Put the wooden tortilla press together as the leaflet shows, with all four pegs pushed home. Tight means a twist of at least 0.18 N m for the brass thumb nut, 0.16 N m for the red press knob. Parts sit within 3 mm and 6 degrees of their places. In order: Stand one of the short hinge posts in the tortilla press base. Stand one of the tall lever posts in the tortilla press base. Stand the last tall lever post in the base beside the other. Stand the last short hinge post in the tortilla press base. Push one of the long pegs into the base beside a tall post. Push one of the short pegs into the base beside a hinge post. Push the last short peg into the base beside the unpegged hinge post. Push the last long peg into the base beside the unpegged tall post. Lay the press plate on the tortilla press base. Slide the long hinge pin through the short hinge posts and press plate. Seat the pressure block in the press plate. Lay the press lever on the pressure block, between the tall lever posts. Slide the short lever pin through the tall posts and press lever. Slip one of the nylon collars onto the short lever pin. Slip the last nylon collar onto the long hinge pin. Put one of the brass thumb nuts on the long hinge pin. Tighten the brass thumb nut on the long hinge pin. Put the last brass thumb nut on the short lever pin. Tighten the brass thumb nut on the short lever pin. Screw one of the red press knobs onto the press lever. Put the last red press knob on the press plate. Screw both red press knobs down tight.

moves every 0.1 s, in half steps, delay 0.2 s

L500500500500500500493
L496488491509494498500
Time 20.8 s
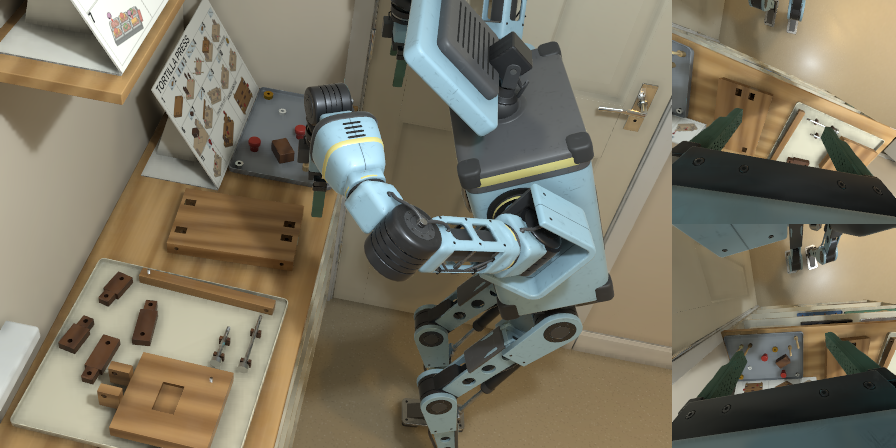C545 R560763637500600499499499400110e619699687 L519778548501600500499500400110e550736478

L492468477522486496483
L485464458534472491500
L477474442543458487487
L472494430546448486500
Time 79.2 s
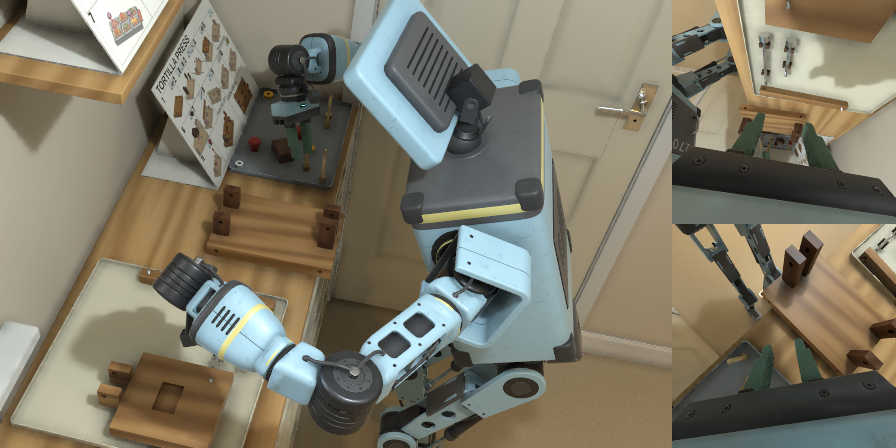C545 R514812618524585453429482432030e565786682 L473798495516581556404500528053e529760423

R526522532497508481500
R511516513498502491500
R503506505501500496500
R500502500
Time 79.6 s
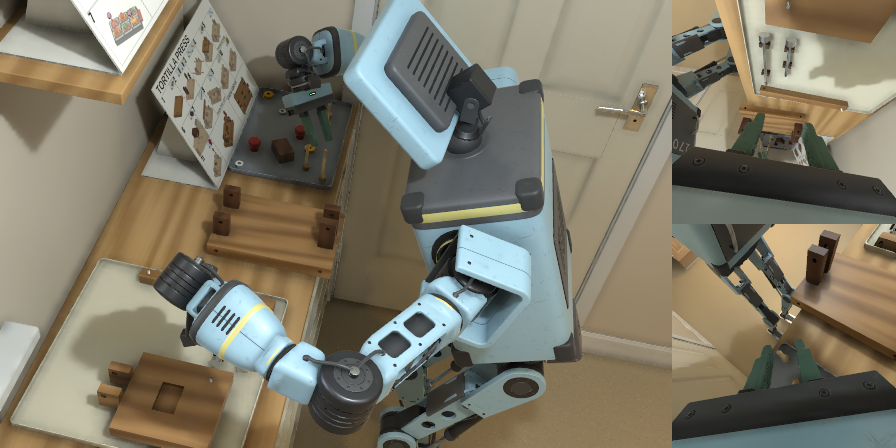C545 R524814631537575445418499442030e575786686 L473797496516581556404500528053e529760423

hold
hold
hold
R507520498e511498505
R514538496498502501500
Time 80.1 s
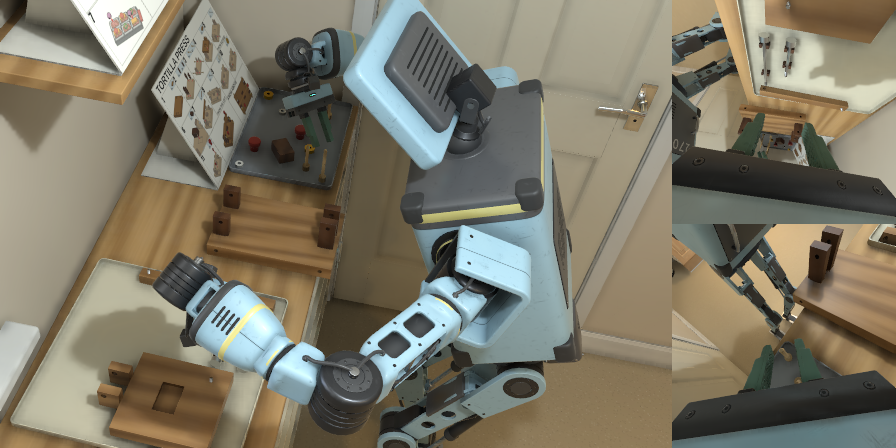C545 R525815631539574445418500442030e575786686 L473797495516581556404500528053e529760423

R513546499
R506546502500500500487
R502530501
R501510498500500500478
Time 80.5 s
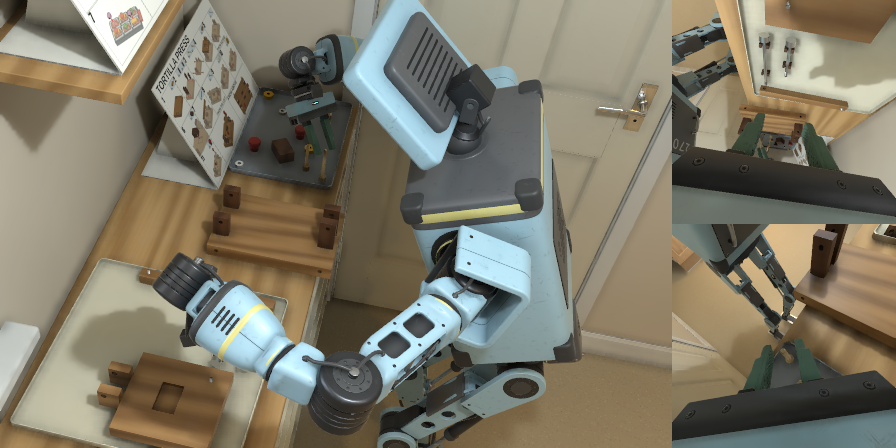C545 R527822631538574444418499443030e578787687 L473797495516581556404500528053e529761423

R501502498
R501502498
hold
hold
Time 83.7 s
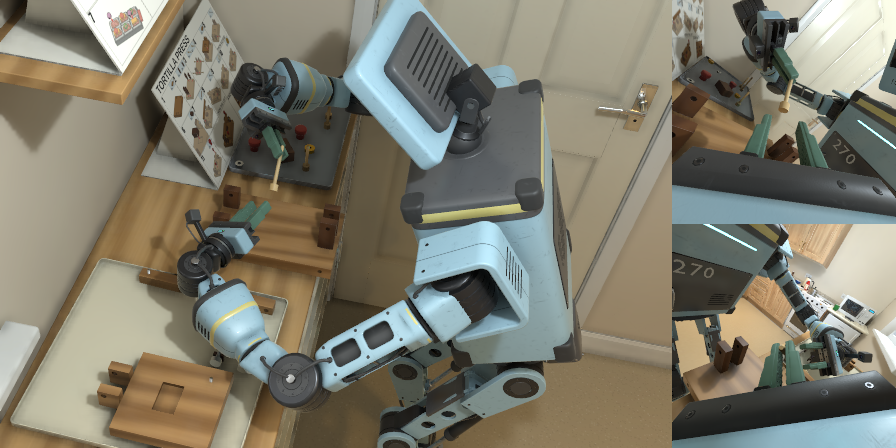C545 R500789587538516409432439461007e549801663 L492803565552490585570449450035e515812461

hold
L500500500500500500500
hold
L501500502
L511500513
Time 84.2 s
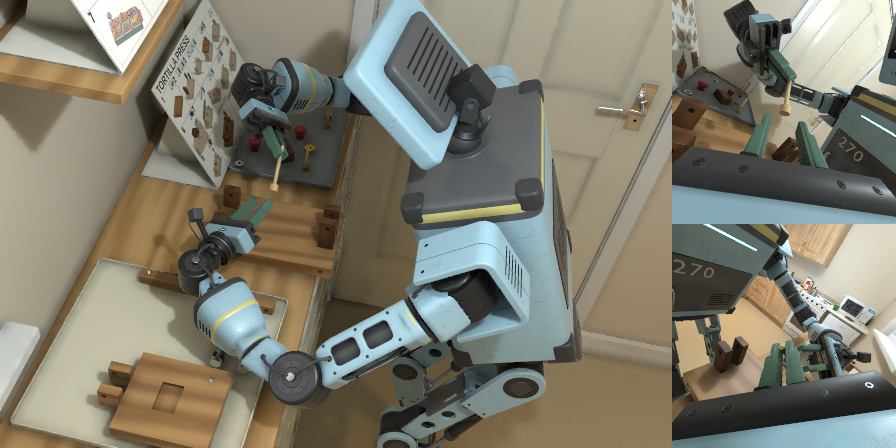C545 R500789587538516409432439461007e549801663 L492804566553487584572454448035e516814464

L521498527e498502506
Re501492504 L526496539e499502512
L526494541502500499492e499504516
L517496528e501504511
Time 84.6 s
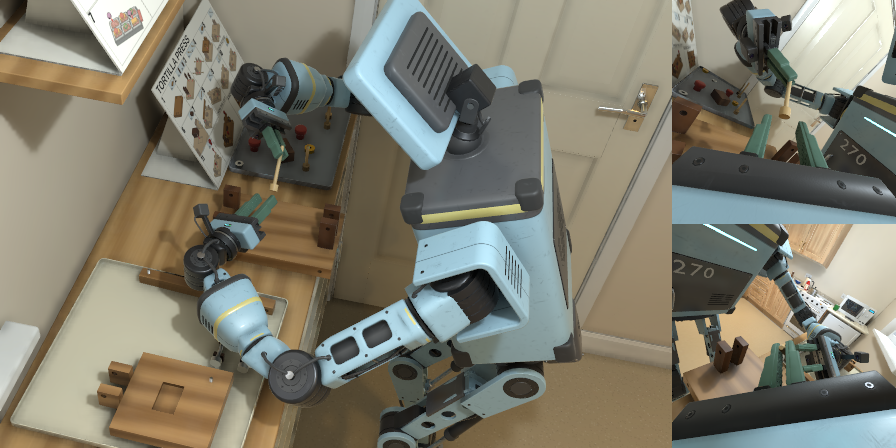C545 R500789587538516409431439461007e549801663 L495803570553487584572454448035e516815465

L507502510500498500473e501504502
L503500503
hold
hold
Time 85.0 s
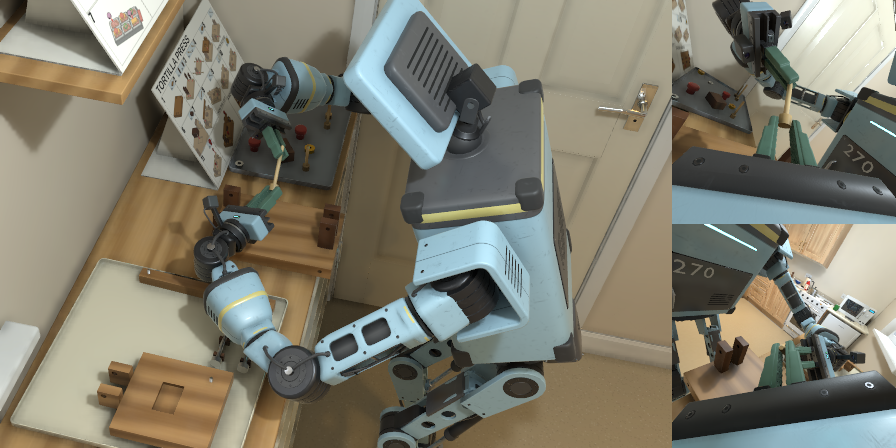C545 R500789587538516409432439461007e549800664 L498803575552486584572454448017e515815467

R500500500500500500510
R500500500500500500506
R499500502500500500510
R494498513
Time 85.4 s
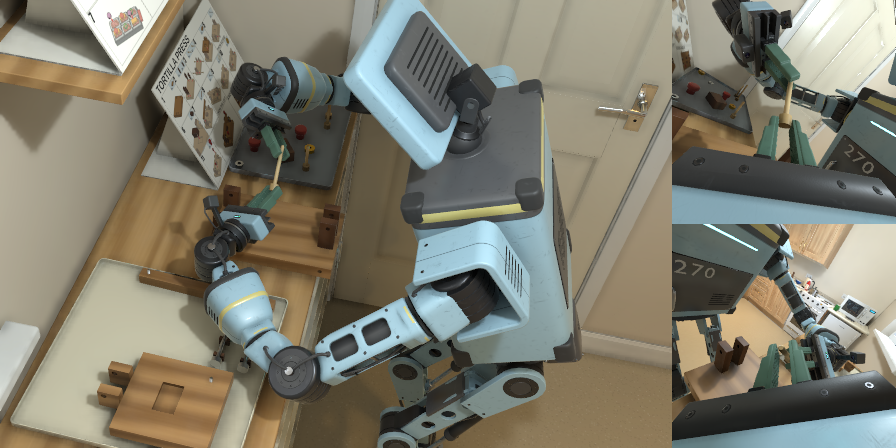C545 R500789587538516409432439460014e549800664 L498803575552486584572454448016e516816467

R489494530
R485492560
R486492587502502499500 L503502497498500501500
R493496598513506489500 L513514477491496510500
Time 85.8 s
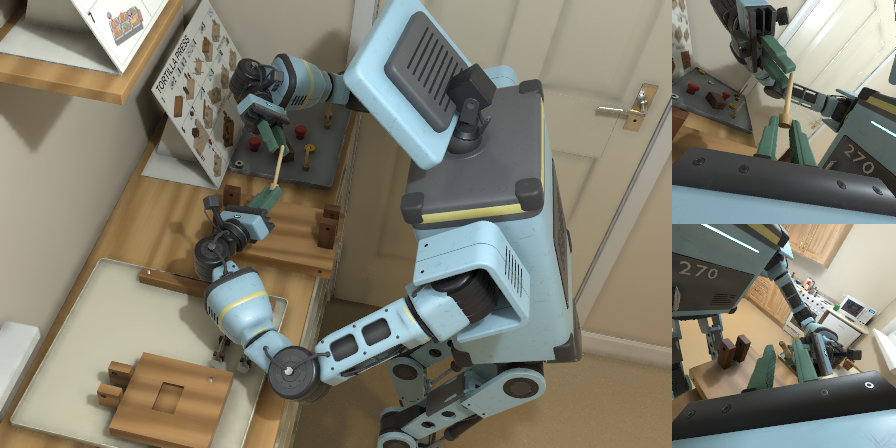C545 R499788592538516409432439460025e549799664 L498803575552486584572454448016e516815467

R502502588525510478500 L526530451483490522500
R509508557535518471500 L538544424476486533500
R510512530543524464500 L548552405472484542500
R511516513544528463500 L551556400468486545500
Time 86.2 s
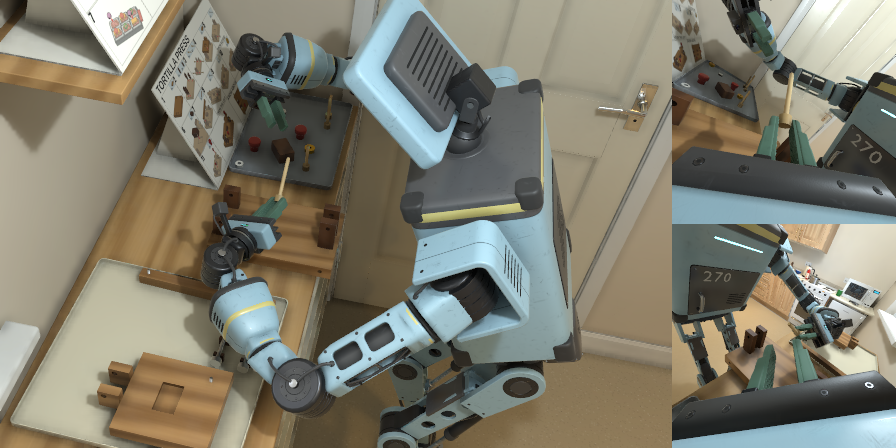C545 R498788612535524409423452458025e552794670 L502807568548500588580459456016e517814459

R512516508543530464500 L549556400465488542500
R510516507541532466500e527464529 L547556401465490542500
R510514509538536467500 L544558404466492540500
R510514509538538467500 L539564415469494535500
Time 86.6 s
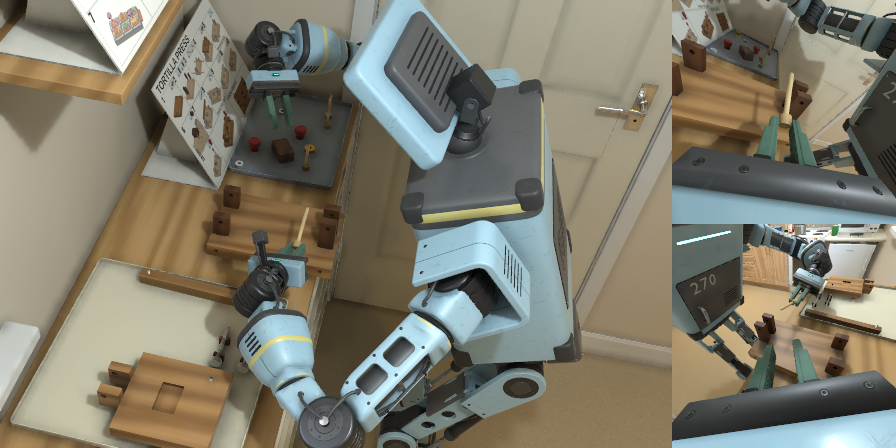C545 R500791615525545415406490467025e558787677 L513819546532536588594480474016e529802432

R510514509536540469500 L530568430475496528500
R508516509533544470500 L518562457483498516500
R510514509533546472500 L507550483492500506500
R509514511532548474500 L501530496
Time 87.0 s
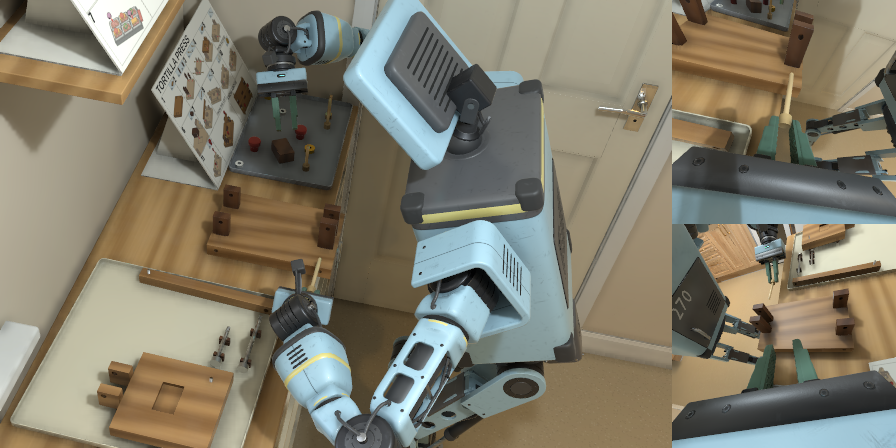C545 R503795617515563424402520498025e564780682 L521834529516560579598499481016e542791416

R510514509530550475500
R510512509527552477500
R509510511526552480500
R508508509521546485500
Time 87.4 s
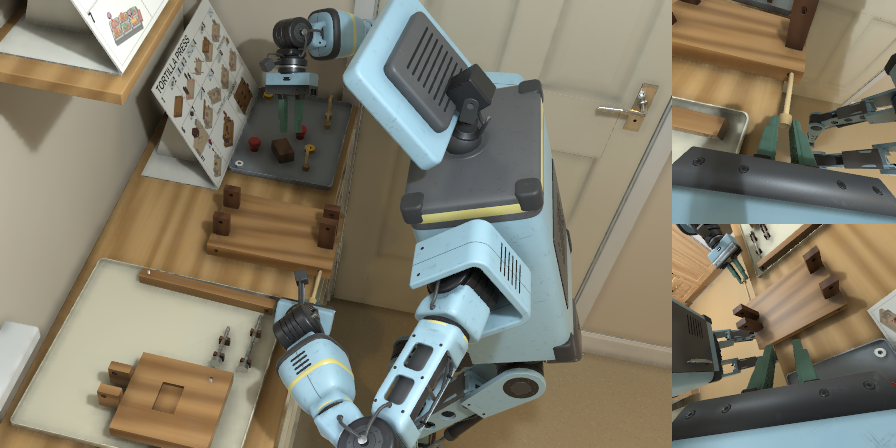C545 R505798619503578438415535539025e569775685 L522839528516561577598500480016e544792415

R507508506516536488500
R503504505510520494500
hold
hold
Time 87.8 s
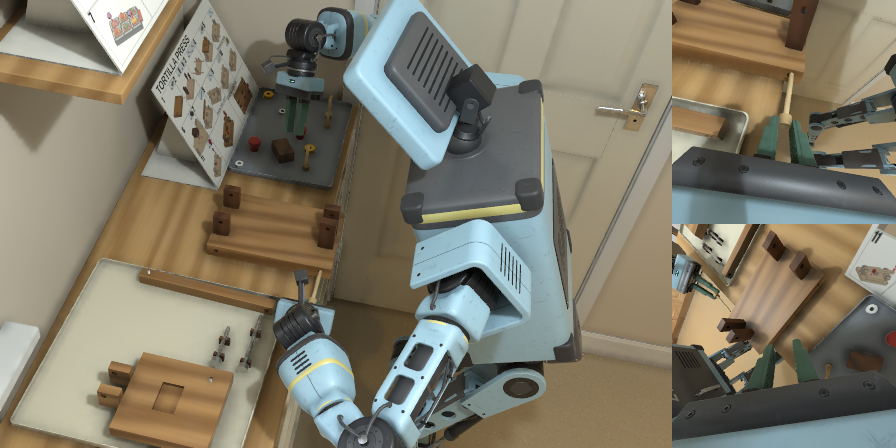C545 R506800620495587450435535568025e572772687 L522839528516561577598500480016e544792415

hold
L500502500
L499508502500498500500
L499512502
L499512502
L499510502502498501500
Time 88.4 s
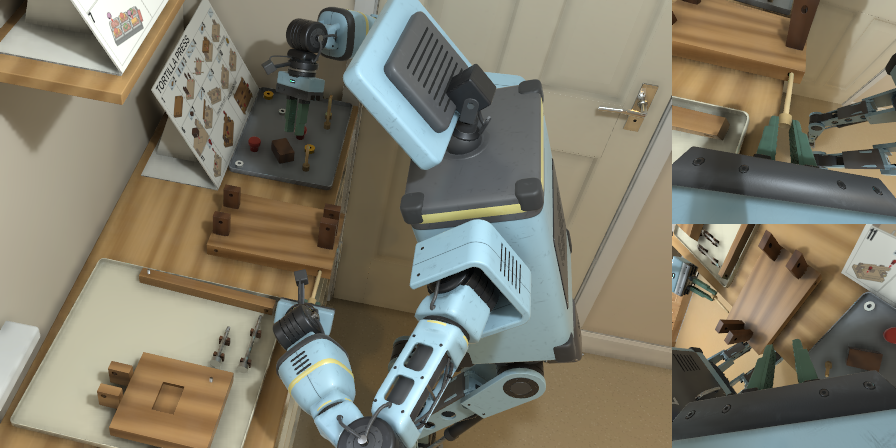C545 R506800620494587451436535569025e573772687 L521839528515561577598500481016e544792416

L499508504
L500504506
L502502509e490500506
Re502494501 L501500511
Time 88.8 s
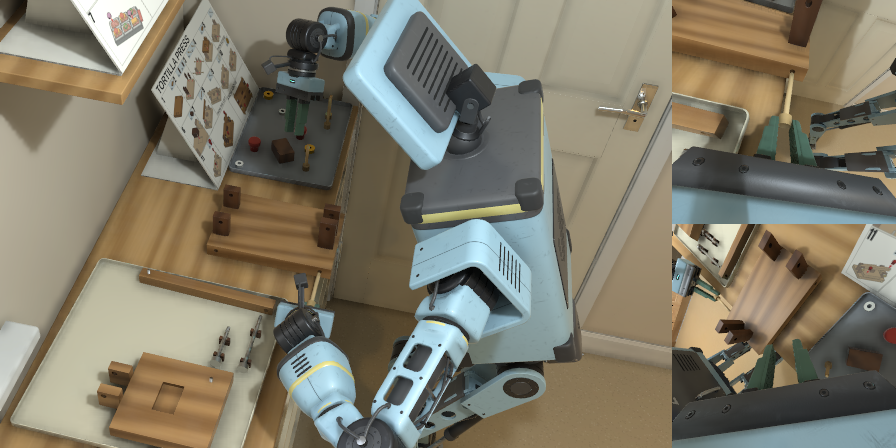C545 R506800620494587451436535569025e573772687 L521842528514561578598500482016e544793416

L501498511
L502500509
L502502509
L501500511
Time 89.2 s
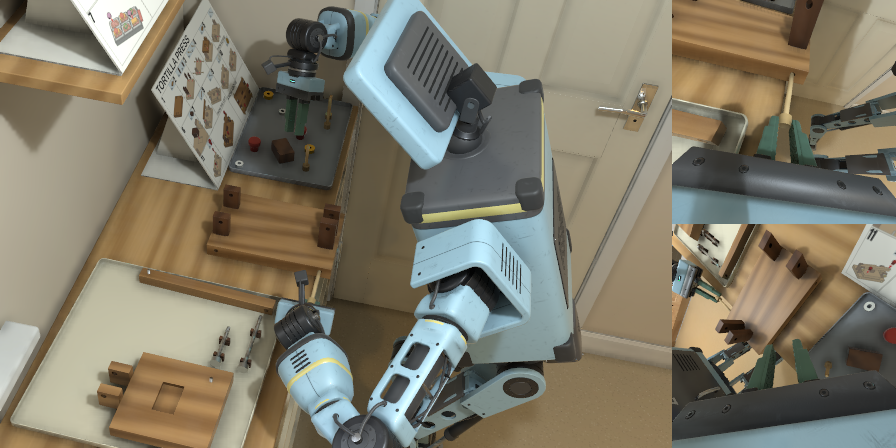C545 R506799620494587451436534569025e573771687 L522842531514561578598500482016e542793417

L502500509
hold
hold
L503498511501500498500
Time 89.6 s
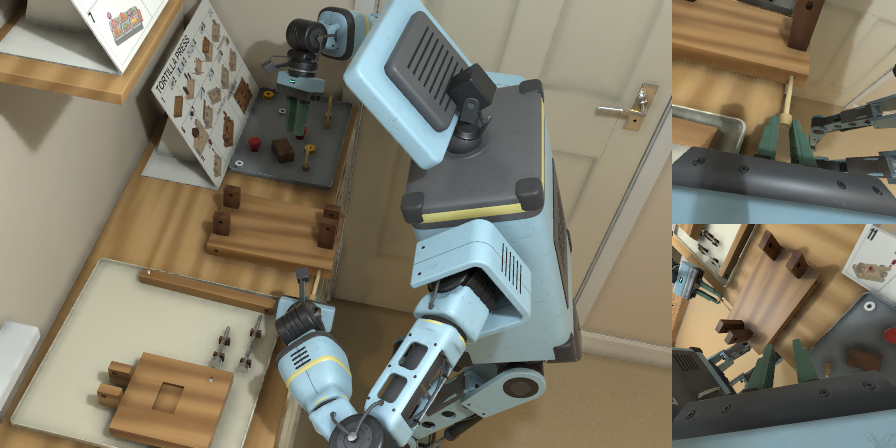C545 R506800620494587451436535569025e573771687 L522842533514561578598500482016e541795418

L506498523
L506500529
L505500533
L505500535
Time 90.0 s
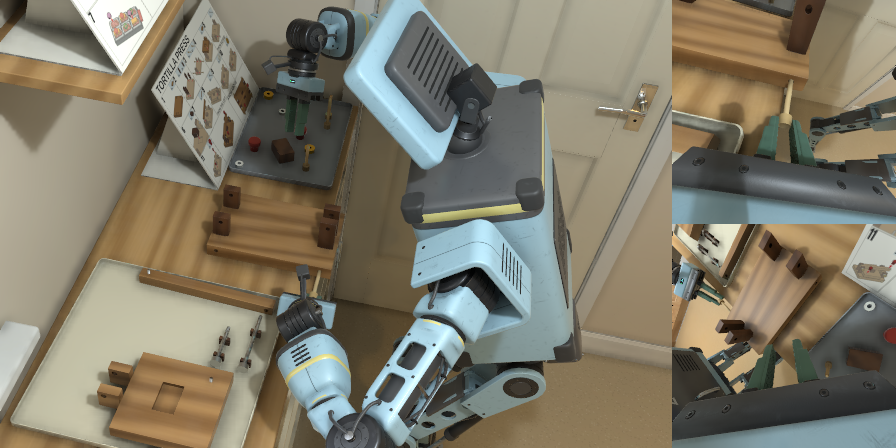C545 R506800620494587451436535569025e573771687 L523842535515560578598500482016e539796420

L505500533
L505500533
L507500533
L506500531
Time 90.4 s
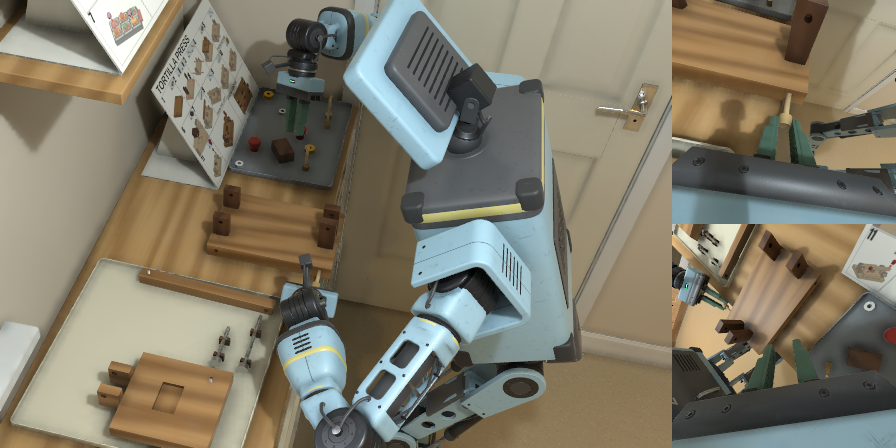C545 R506800620494587451436535569025e573771687 L524842542515560578598499482016e535800425

L505500526
L503500519
L502500513
L500500506
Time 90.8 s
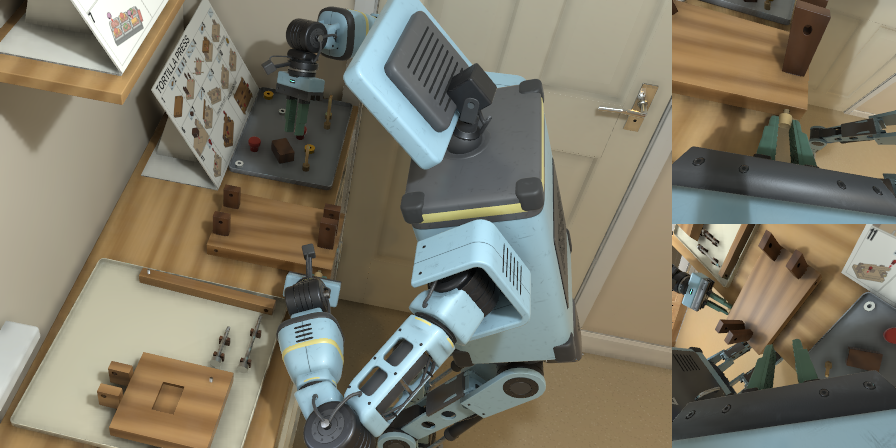C545 R506800620494587451436535569025e573771687 L525842549515560578598499482016e531804430

L501500504
hold
hold
L500500500500500500500
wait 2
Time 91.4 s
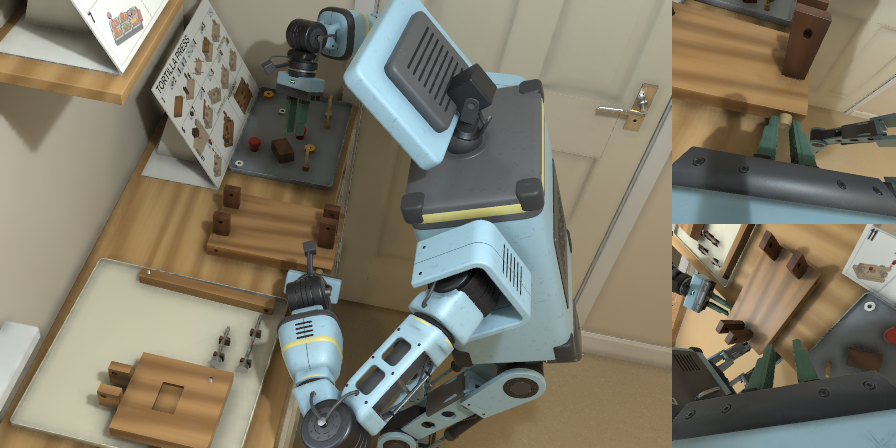C545 R506800620494587451436534569025e573771687 L525842551515561578598499482016e531805432

hold
R504506507503486505500 L499500502500500500505
R508512515506468510500 L499500502500500500514
R510518524507454512500 L500494500
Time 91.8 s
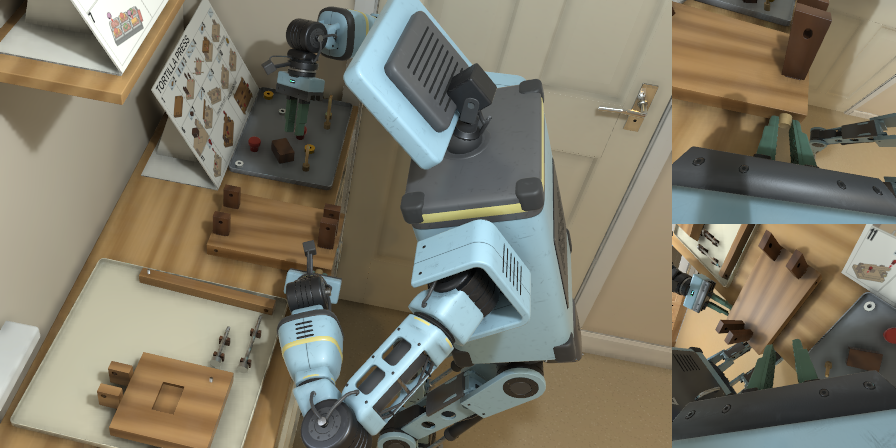C545 R507800621495587451435534568025e573771687 L525842551514561578598499482016e531805432

R513522529508444515503 L500484494
R515524529508440517500 L494458477499502502500
R515522529506440516500 L486434463499504504500
R514522531504438516500 L468426451496512513500
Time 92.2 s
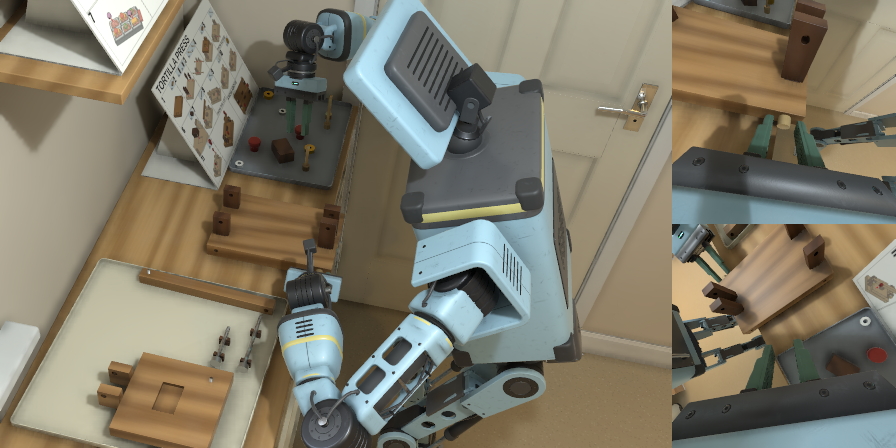C545 R509804626502589455411522540028e573773687 L525839550515561578598500482030e531804431

R514522531502438513500 L448432442493520525500
R514524531502438513500e502502501 L435436436491528533500
R512526530501438513500 L427440434488532534500
R512528530499438512500 L423440434488534536500
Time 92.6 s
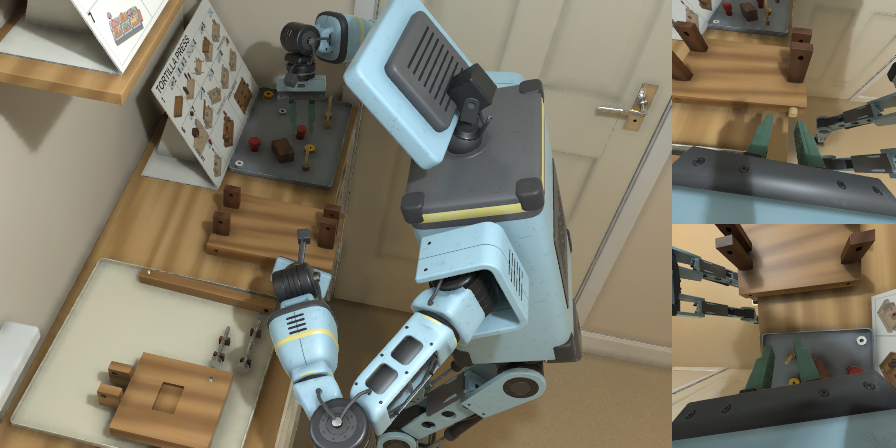C545 R512809633511591461401510496028e574775687 L516823538514566574595513471030e532793424

R513532529499440510500 L423440434488536534500
R510536522498454508500 L423438433488536534500
R508536515499470504500 L427442434487536532500
R504522507499484502500 L437450443489532526500
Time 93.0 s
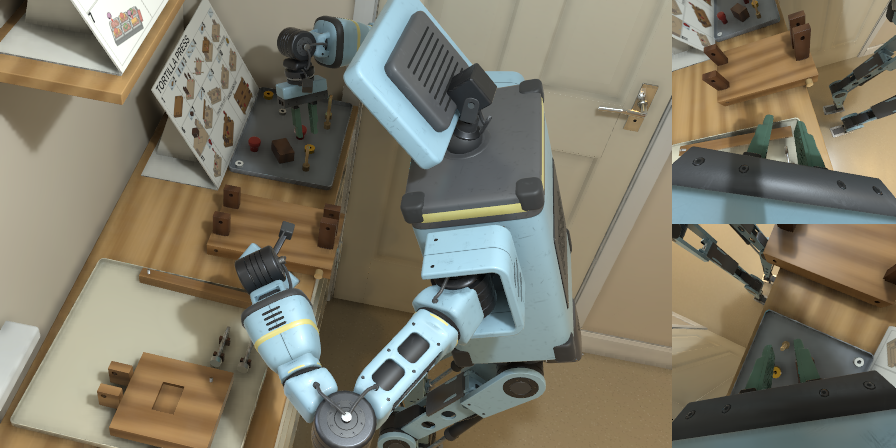C545 R515816639519592467412501452028e574777687 L500810523513575564578532446030e531784422

L452462457491524518500e482478512
L473480478495514511500e490484507
hold
L498502499
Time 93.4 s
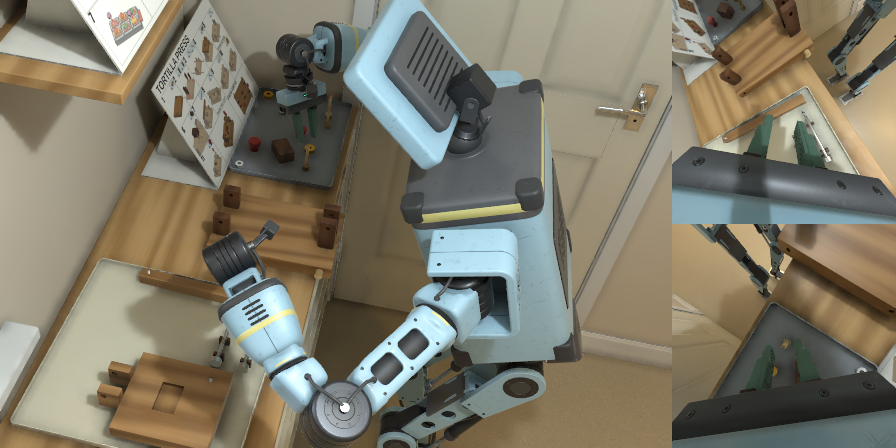C545 R516820640521592469418500443028e574779687 L487800512512582556558540429030e528779424

hold
R500500500
hold
R502512501
R504532499
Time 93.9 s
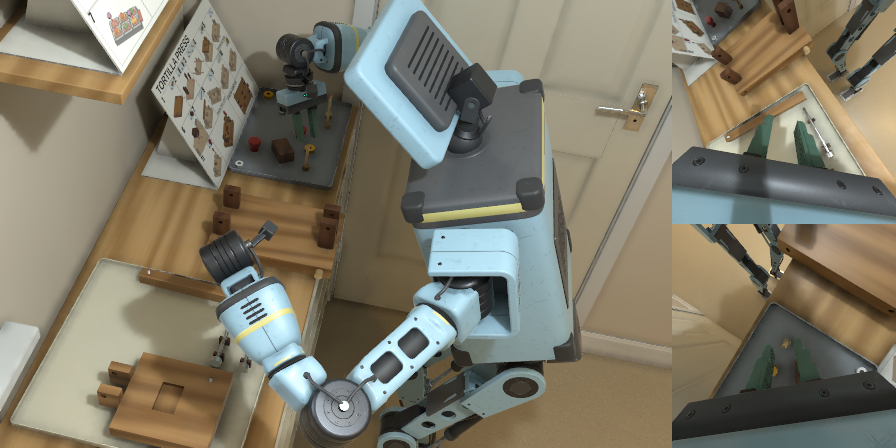C545 R516820640521593469417500444028e575778687 L487800512512582556557540428030e527779425

R504546499
R502548501
R499538502502498501489
R500518500
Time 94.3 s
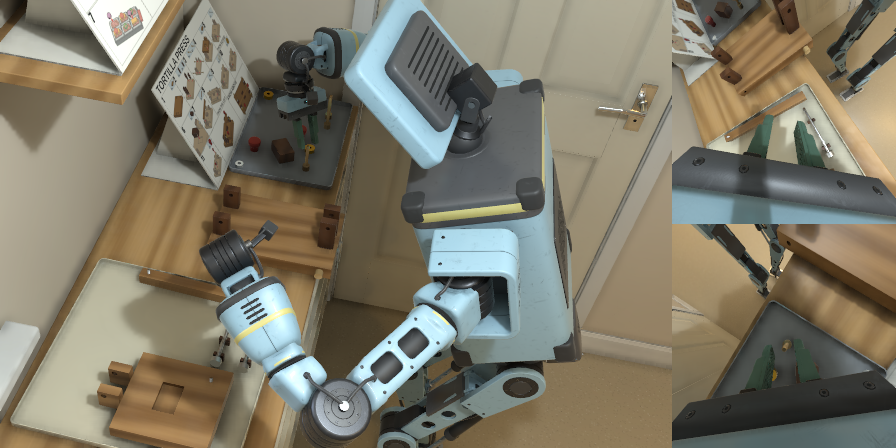C545 R516826640521593469417500444028e575780687 L487800512512582556557540428030e527779425

R501506498500500500473
R501504498
hold
hold
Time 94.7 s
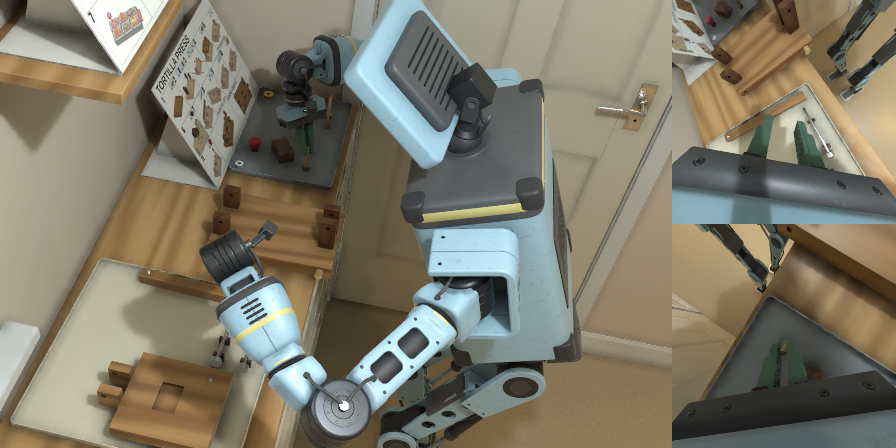C545 R516831640521593469418500443010e576782687 L487800512512582556557540428030e527779425

R500482500 L503500526509492492500
R499456496498502499500 L507500556519482483500
R493434479492510500500 L511502580528476475500
R487426457483518501500e492478500 L511500593532472468500
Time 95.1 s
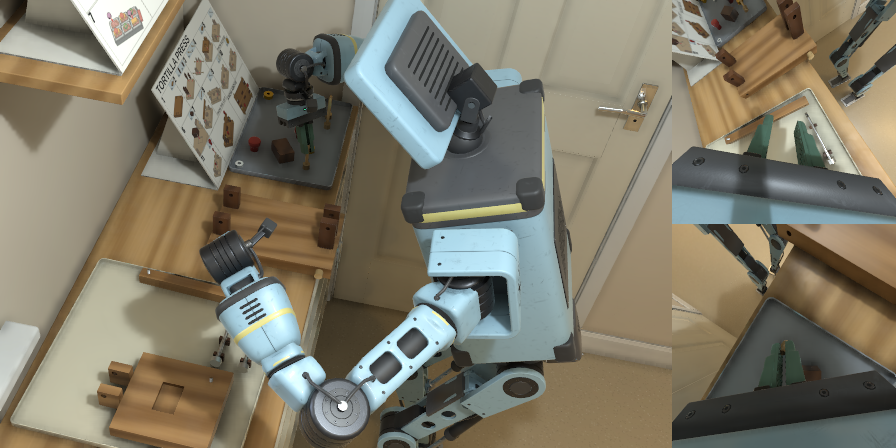C545 R516828640521593469418500443006e575782687 L487800516513579560562541433030e527779425

R477434429471530500500 L512498597533472464500
R469446410461538499500 L513498599536474462503
R467452403455540498500 L511498599536476460500e485540531
R466450401454540495500 L512498597535480458500
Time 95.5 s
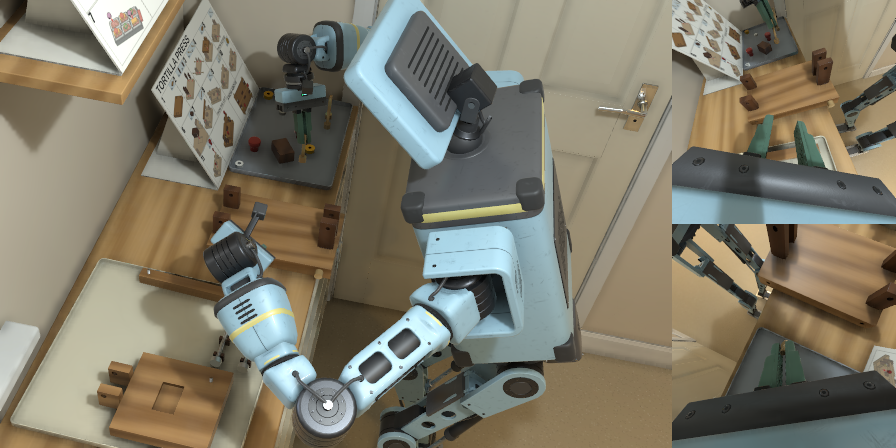C545 R513813628514586451409492459006e574778687 L490800536516559579583536457030e524786430

R466450401452538493500 L512498597535482458500
R467450403453536491500e491518493 L513498593533486457500
R467448403451534490500e490518493 L511498580529490463500
R466448407449532488500 L508498560523492471500
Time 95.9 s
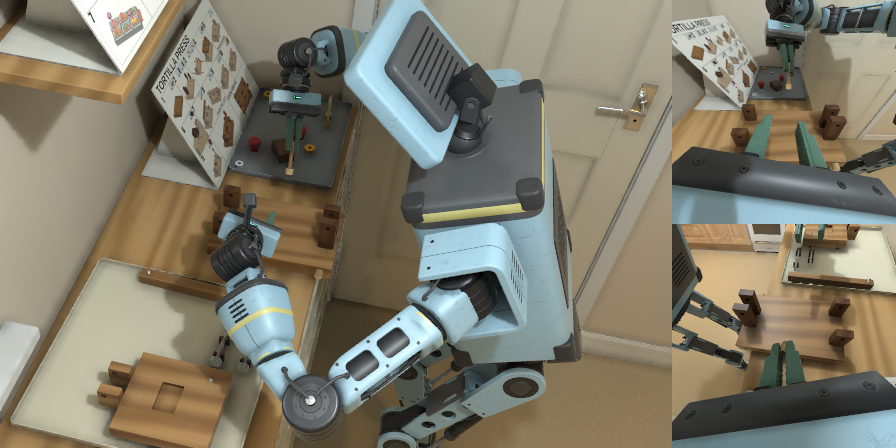C545 R505802607499564423401488491006e572782686 L493799557518530594596515477033e520796438

R472456421456526487500 L503498532513496483500
R480466440467520493500
R488482468480510496500
R494494490
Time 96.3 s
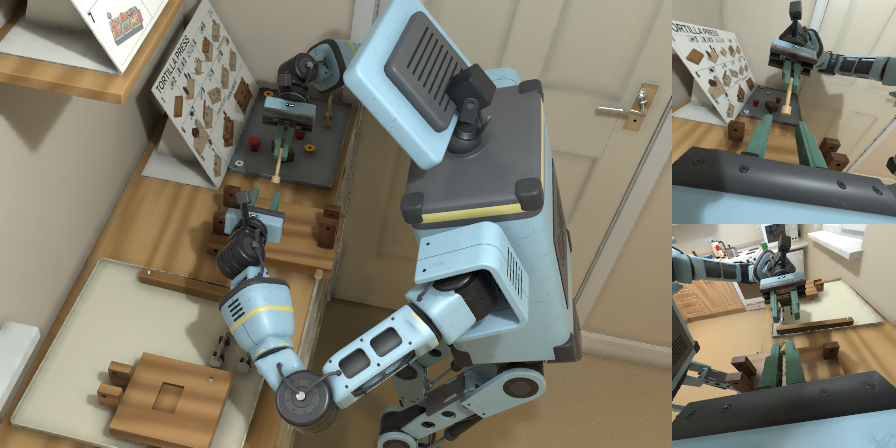C545 R499792589486536408401498515006e569786683 L494799568518514597598499482033e519806447

hold
hold
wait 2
R500502500
R501502498
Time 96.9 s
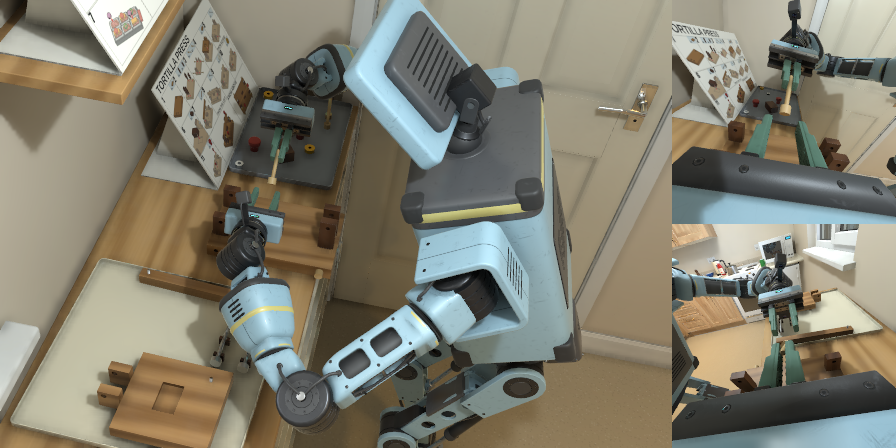C545 R497790586483531406402500518006e568788682 L494799568518514597598500482033e519806447

hold
hold
hold
L504504516
L508508531500498500500
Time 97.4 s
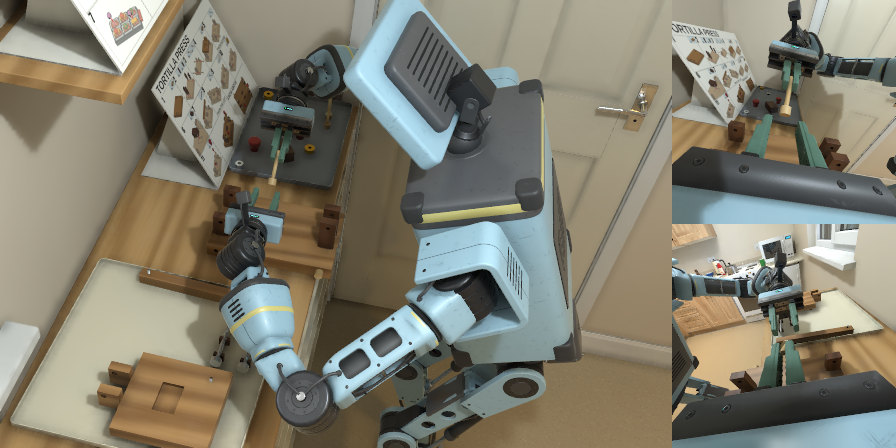C545 R498791586483531406402500518006e568788682 L494799568518514597598500482033e519806447

L509508540
L507506540500500500493
L503504526
L501504511500500500467
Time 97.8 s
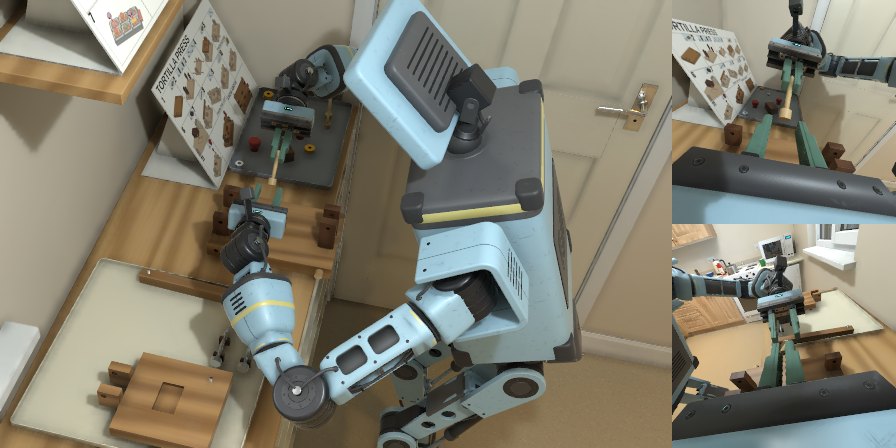C545 R498791586483531406402500517006e567788682 L496800574517514598599500483033e517806451

R500500500 L501502502
L501500502
hold
hold
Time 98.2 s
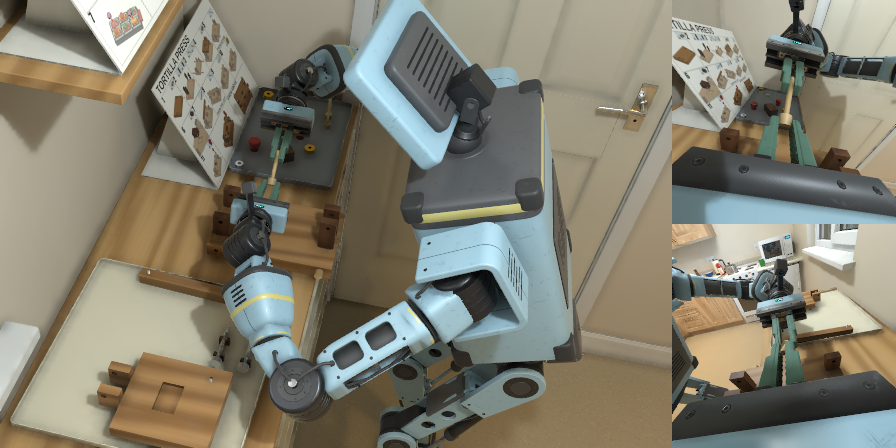C545 R497791586483531407402500518006e568788682 L496801577517514598598500483016e516807453

hold
R501500498500500500510
R501500498500500500506
hold
hold
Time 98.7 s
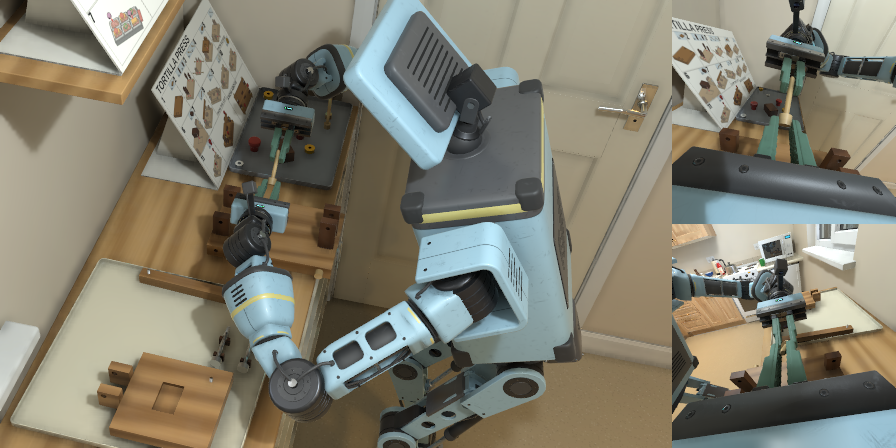C545 R498790586483531407402500518016e568788682 L496801578517514598599500483016e516807454

R500498506500500500512
R503494518
R507490541
R513486570
